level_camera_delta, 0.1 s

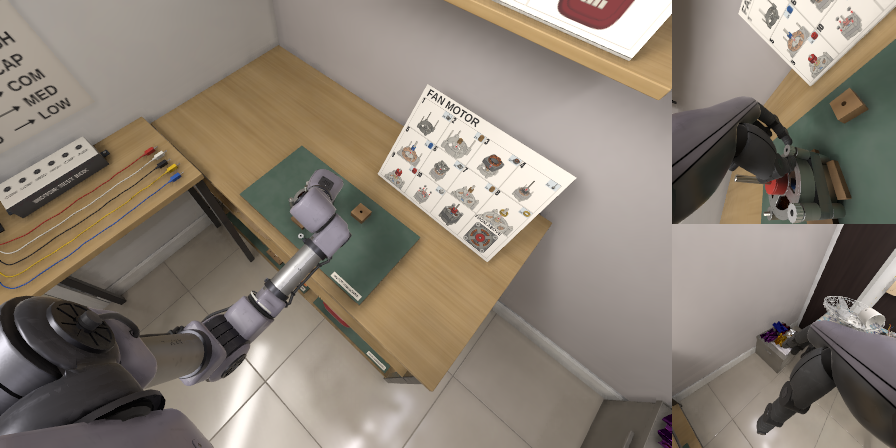R 430 587 -134, 12 94 32, 94 0 -35, 96, tips 15 -12 123, 26 105 124, 5 106 125, -16 106 122, -40 102 103. L -31 729 452, -24 93 28, -50 13 -86, 6, tips 15 -32 123, 22 -62 125, 5 -45 62, -12 -43 56, -28 -39 51. Base. Head 43 63. Camera 833, 0 89 45, 100 0 0

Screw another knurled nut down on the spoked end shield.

R500500501500500500500 L501500500500446501501t500501500i500499499m500500500r500501501l500500500 B500500500
